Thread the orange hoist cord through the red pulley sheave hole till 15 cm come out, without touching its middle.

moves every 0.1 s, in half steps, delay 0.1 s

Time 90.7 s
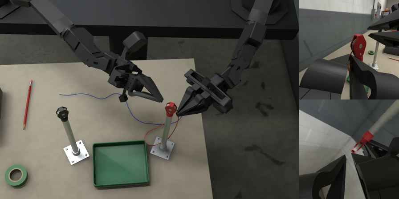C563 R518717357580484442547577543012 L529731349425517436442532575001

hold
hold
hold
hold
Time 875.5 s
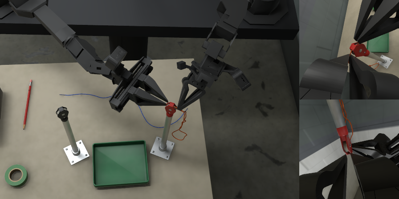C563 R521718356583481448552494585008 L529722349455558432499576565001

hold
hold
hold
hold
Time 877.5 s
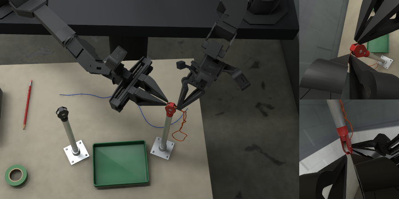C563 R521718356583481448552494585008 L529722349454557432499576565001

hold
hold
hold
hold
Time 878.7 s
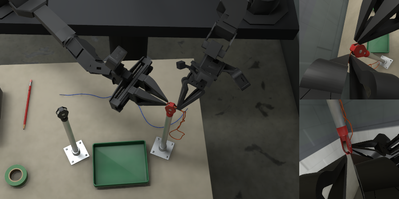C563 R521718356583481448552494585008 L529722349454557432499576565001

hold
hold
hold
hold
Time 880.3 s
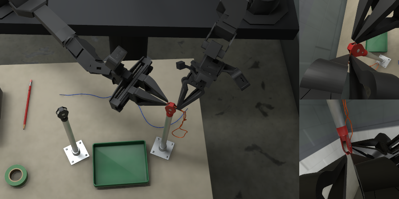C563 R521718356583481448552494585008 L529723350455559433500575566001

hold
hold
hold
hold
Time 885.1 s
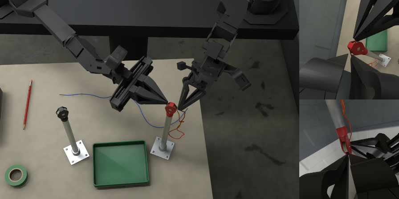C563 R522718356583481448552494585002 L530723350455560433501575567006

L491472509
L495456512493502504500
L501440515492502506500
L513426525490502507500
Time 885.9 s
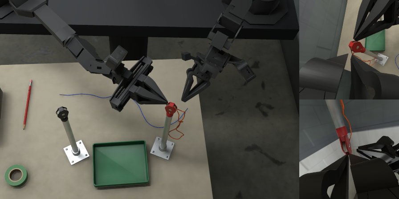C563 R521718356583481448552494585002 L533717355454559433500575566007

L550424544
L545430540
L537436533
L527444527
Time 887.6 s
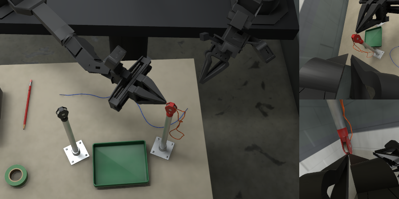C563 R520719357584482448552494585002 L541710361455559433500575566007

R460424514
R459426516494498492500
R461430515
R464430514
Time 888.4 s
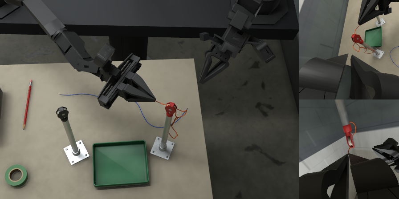C563 R514718358584483448551494586002 L541710361455559433500575566007

R486432512
R480432514492500493500
R474432515495502494500
R464432518496502497500
R457432517499502498500
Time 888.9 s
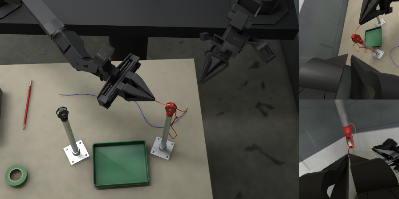C563 R513718359584484448552494585002 L541710361455559433500575566007

R451434518499504498500
R448436517499504498500
R448440517499504498500
R449442519499504498500
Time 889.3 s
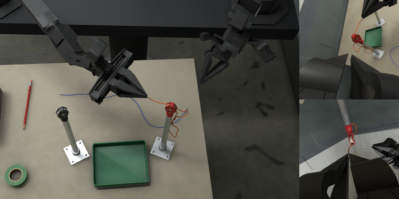C563 R508718360583488446553493584002 L541710361455559433500575566007

R454442519498504496500
R460442518498502496500
R470442515
R477442512
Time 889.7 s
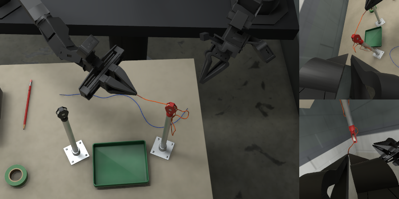C563 R502718362583492444555491583002 L541710361455559433500575566007

R483444511
hold
R488442511
hold
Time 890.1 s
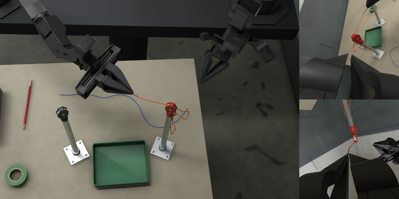C563 R501718362583493444555491583002 L541710361455559433500575566007

hold
hold
hold
hold
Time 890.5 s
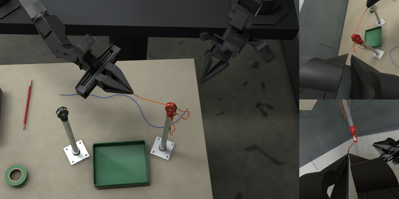C563 R501718362583493444555491583002 L541710361455559433500575566007

R487438509492502493500
R483436511
R478438514495502494500
R471442515495502496500
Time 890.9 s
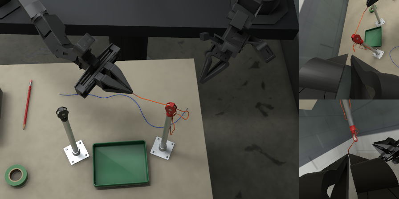C563 R500717363583493444555491583002 L541710361455559433500575566007

R467446515498502496500
R466450513
R466452513498504496500
R467456515496504497500
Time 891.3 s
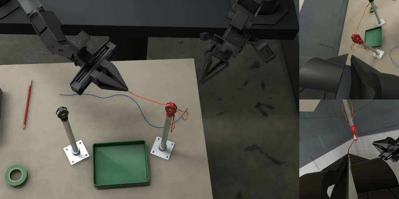C563 R497718364582495443556490582002 L541710361455559433500575566007

R470454515
R473452514496502497500
R478450509
R481450507
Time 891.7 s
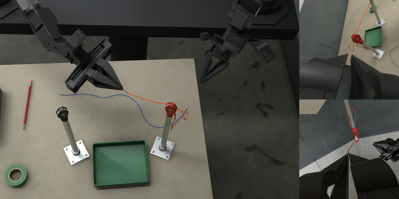C563 R494718365582497442557489581002 L541710361455559433500575566007

hold
hold
R488448508
hold
hold
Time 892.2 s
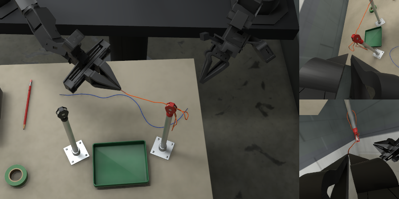C563 R493719365582498442557489581002 L541710361455559433500575566007

R488442508
R488436508492500493500
R483438511492502493500
R477440512493502495500
R471448515495502496500
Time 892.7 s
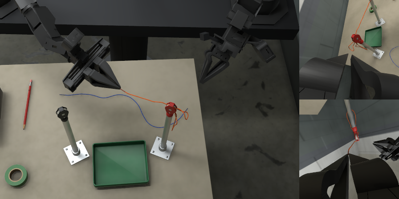C563 R493718366581497442557490581002 L541710361455559433500575566007

R467454515498504496500
R464460514
R464462514496504497500
R469460514496502497500
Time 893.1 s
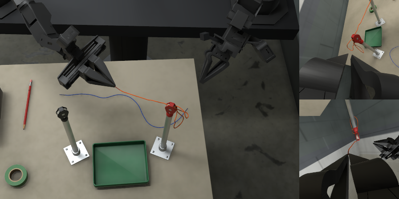C563 R489719367581500441559489580002 L541710361455559433500575566007

R472458512495502496500
R479454511495502496500
R483454511
hold
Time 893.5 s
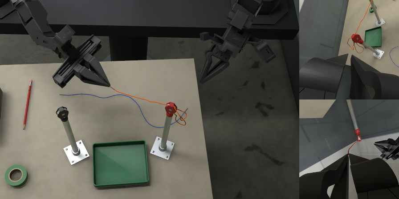C563 R487719368580501440560488579002 L541710361455559433500575566007

hold
hold
hold
hold
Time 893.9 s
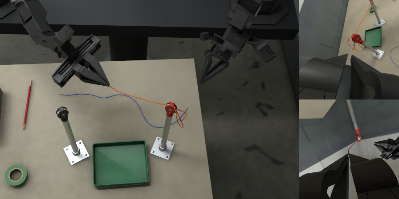C563 R487719368580501440560488579002 L541710361455559433500575566007

hold
hold
hold
hold
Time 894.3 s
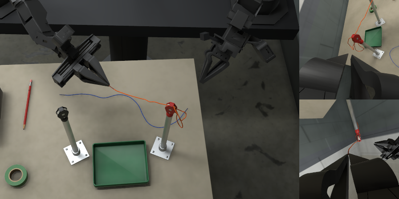C563 R487719368580501440560488579002 L541710361455559433500575566007

hold
hold
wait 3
R490450507
R491446509
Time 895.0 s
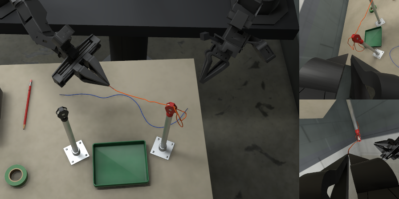C563 R486719368580501440560488579002 L541710361455559433500575566007

R489444510
R486446512
R484452513
R481462512495502496500
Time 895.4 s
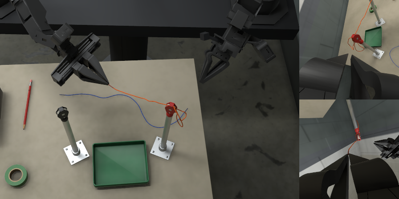C563 R486718368580501440560488579002 L541710361455559433500575566007

R478466509496502497500
R477468507
R479466506496502497500
R481466507
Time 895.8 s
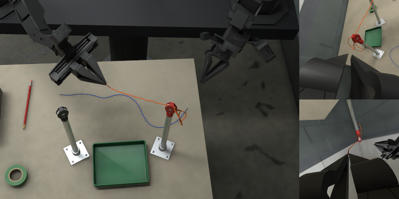C563 R484721369579504439561488578002 L541710361455559433500575566007

R487462509
R488460508
hold
R490454507495500494500
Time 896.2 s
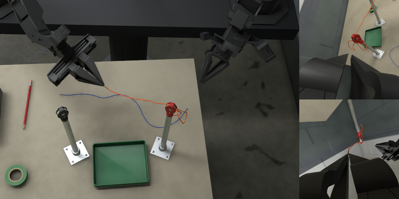C563 R483722369579505439561488578002 L541710361455559433500575566007

hold
hold
hold
hold
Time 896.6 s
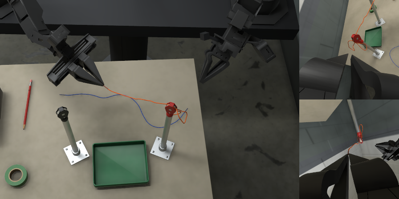C563 R483722369579505439561487578002 L541710361455559433500575566007

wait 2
R497470508495500496500
R502488508499500498500
R505516509503498501500
R510542506506498504500
R519560502507498505500
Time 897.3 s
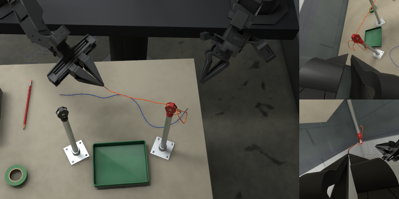C563 R483725369579507439561487578002 L541710361455559433500575566007

R525566496507496505500
R533564494507496505500
R538560492506494504500
R546552490505494502500
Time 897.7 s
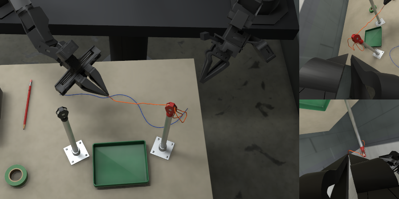C563 R487739368579514441561485578002 L541710361455559433500575566007

R553550489503494501500
R558546486500494500500
R563542486496492497500
R570534483495492496500
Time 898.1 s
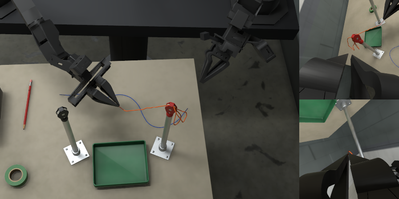C563 R495751366581518444558484579002 L541710361455559433500575566007

R575524480494492492500
R580512477490492489500
R585502477487492488500
R579492480486492487500
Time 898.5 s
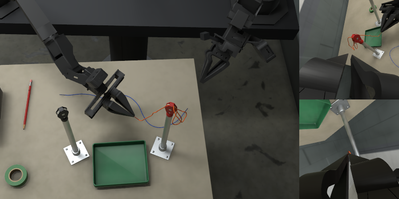C563 R506758363583515447555484582002 L541710361455559433500575566007

R569484485486494487500
R551478490
R537474493491498491500
hold
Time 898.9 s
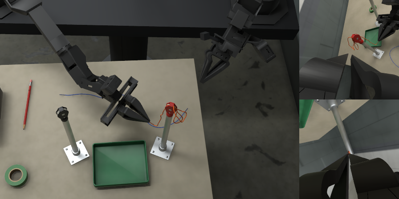C563 R515760361585509449552486584002 L541710361455559433500575566007

R513472495
hold
hold
hold
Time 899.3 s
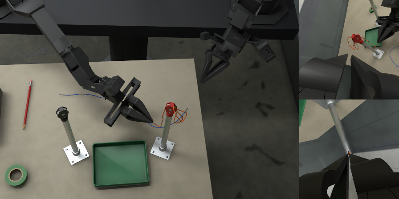C563 R516760361585508449552486584002 L541710361455559433500575566007

hold
hold
hold
R505472497495500496525 L506462508493500504520
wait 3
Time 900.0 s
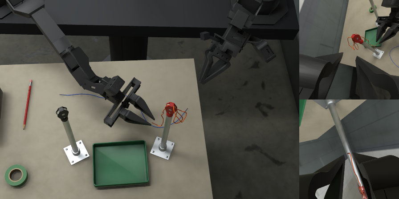C563 R516760361585508449552486584027 L541710362455559433500575566027

R499464503
R488452513499500498500 L508458512
R468444530503500501500 L513456516
R445428550506500504500 L516456523
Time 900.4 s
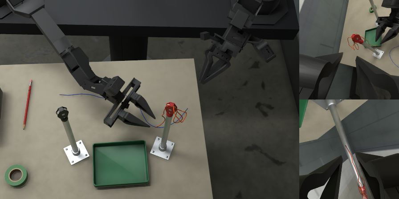C563 R515763362585511449553485584027 L542710362455559433500575566027

R424412563507502505500 L522458529
R411414568507504505500 L523462533495500503500
R403420565505504504500 L524462535
R397422562504506503500 L524462535495498503500
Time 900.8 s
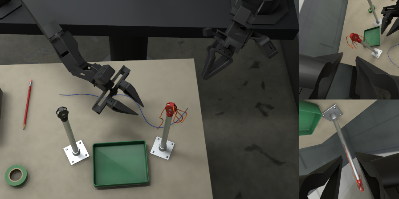C563 R504758372584520449554482582027 L544709365455559433500575566027

R395422558503508501500 L523462536
R396420555502508499500 L523464536
R398420556500508500500 L520466535494500501500
R400422555499508498500 L521466532
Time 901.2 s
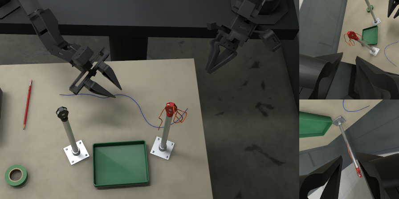C563 R488752381581526447558481579027 L546709369455560434500574567027

R406428553496508497500 L520466530494500501500
R417438544496508497500 L519468528
R435448535 L517468525
R452456524 L514470520
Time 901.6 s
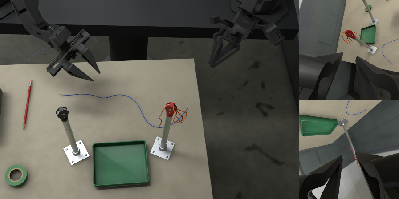C563 R474746390578527444561481577027 L548708373455560434501574567027

R468464516495504496500 L512470514
R482468509
L509468509
hold
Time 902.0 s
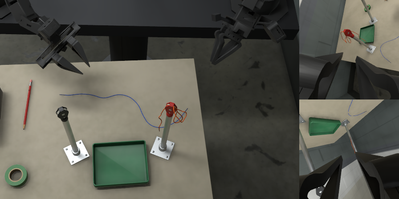C563 R469745392577528443563481576027 L549709374456561434501574567027

hold
hold
hold
hold
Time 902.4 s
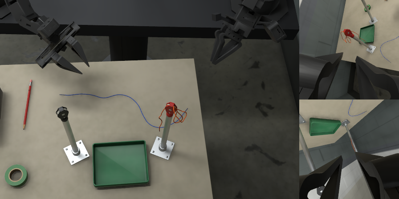C563 R469745392577528443563481575027 L549709374456561434501574567027

hold
hold
hold
hold
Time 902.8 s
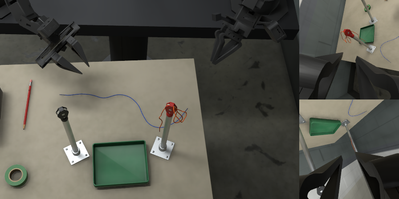C563 R469745392577528443563481575027 L549709374456561434501574567027

hold
hold
hold
hold
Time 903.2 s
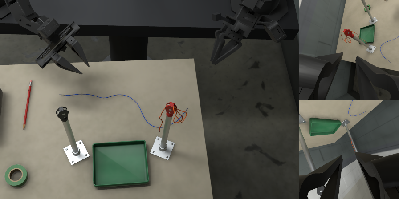C563 R469745392577528443563481575027 L549709374456561434501574567027

hold
hold
hold
hold
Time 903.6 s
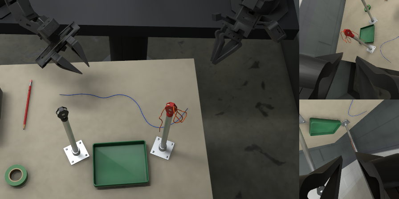C563 R469745392577528443563481575027 L549709374456561434501574567027

done
